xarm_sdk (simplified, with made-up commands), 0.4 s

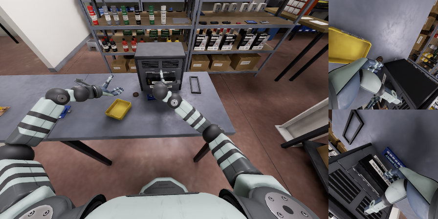R 668 -3 173, 99 4 15, 15 0 -99, 81, tips 12 -11 103, 18 89 104, 3 90 105, -10 90 103. L 651 259 160, 82 -56 14, -11 9 99, 81, tips 12 11 103, 18 -89 104, 3 -90 105, -11 -90 102. Base. Camera 130 0 568, 61 -2 -79, -4 -100 0
right.set_servo_cartesian([668.3, -2.8, 173.2, -81.3, -0.1, -87.8])
right.set_gripper_position(850)
right.move_thumb(12.4, -11.0, 103.0)
right.move_index(17.9, 89.0, 104.0)
right.move_middle(3.5, 89.7, 104.8)
right.move_ring(-10.4, 89.8, 102.5)
left.set_servo_cartesian([651.2, 259.5, 160.3, 81.8, 0.7, 55.4])
left.set_gripper_position(850)
left.move_thumb(12.4, 10.8, 103.1)
left.move_index(17.8, -89.0, 104.3)
left.move_middle(3.3, -89.8, 105.4)
left.move_ring(-10.7, -90.1, 102.1)
base.move(0.0, 0.0, 0.0)

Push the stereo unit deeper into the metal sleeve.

right.set_servo_cartesian([701.9, -2.5, 175.9, -81.9, -0.2, -87.3])
right.move_thumb(12.7, -11.2, 102.6)
right.move_index(17.9, 89.1, 104.0)
right.move_middle(3.5, 89.8, 104.8)
right.move_ring(-10.2, 89.7, 102.5)
left.set_servo_cartesian([650.8, 259.0, 160.8, 81.8, 0.7, 55.4])
left.move_thumb(12.5, 11.0, 103.3)
left.move_index(17.9, -89.2, 104.3)
left.move_middle(2.7, -90.0, 105.4)
left.move_ring(-10.6, -90.0, 102.2)
